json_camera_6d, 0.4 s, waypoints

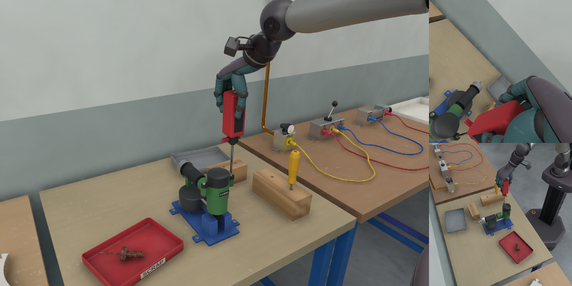R 41 -80 773, 2 89 46, -67 -33 67, 35, tips 21 21 125, 21 73 126, 3 70 126, -12 68 121, -28 66 110. Camera 1455, 2 -91 -42
{"arm": {"position": [0.041, -0.080, 0.773], "rotation": [-0.744, 0.320, -0.587, -0.668, -0.330, 0.667], "gripper": 0.035, "thumb": [0.021, 0.021, 0.125], "index": [0.021, 0.073, 0.126], "middle": [0.003, 0.070, 0.126], "ring": [-0.012, 0.068, 0.121], "little": [-0.028, 0.066, 0.110]}}

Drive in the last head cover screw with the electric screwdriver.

{"arm": {"position": [0.041, -0.074, 0.775], "rotation": [-0.744, 0.321, -0.586, -0.667, -0.328, 0.669], "gripper": 0.020, "thumb": [0.019, 0.051, 0.116], "index": [0.020, 0.053, 0.121], "middle": [0.004, 0.062, 0.123], "ring": [-0.012, 0.065, 0.120], "little": [-0.028, 0.067, 0.110]}}
